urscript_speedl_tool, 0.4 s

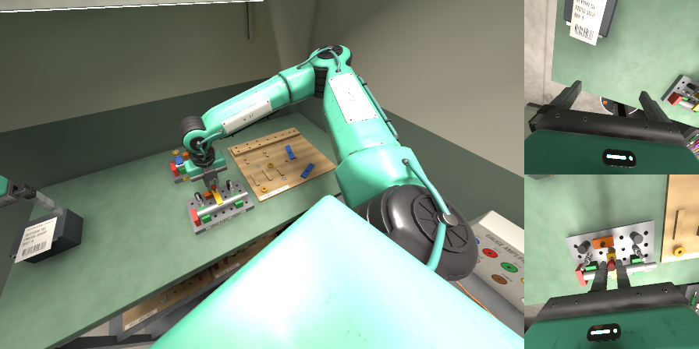R -166 471 366, 0 100 0, 88 0 47, 16. L -510 352 161, 0 100 0, 77 0 64, 110. Base. Head -40 48. Camera 1445, 0 75 66, 100 0 0

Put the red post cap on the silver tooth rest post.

speedl(in_tool([0.000, 0.000, 0.030, 0.00, 0.00, -0.02]), a=5) # right
rq_move(254) # right
speedl(in_tool([0.000, 0.000, 0.000, 0.00, 0.00, 0.00]), a=5) # left
rq_move(0) # left
set_base([0.000, 0.000, 0.000])
set_head([0.00, 0.00])
